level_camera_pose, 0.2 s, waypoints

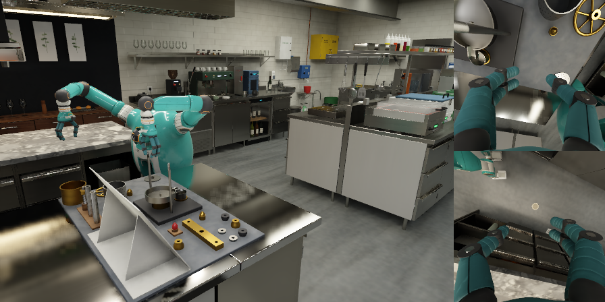R -923 439 1696, -1 100 0, -45 -1 -89, 67, tips 0 -43 145, 12 42 146, -12 41 147. L -364 435 1357, 0 100 0, -80 0 60, 44, tips 0 37 146, 12 -24 147, -12 -25 147. Base. Camera 658, 0 30 95, 100 0 0
R269610674499600500455499411067t500500500i500500500m500500500 L409609589500600500420500560044t500500500i500500500m500500500 B500500500

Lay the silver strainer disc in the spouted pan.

L406612598500600500429500571034t500493500i500501500m500503500
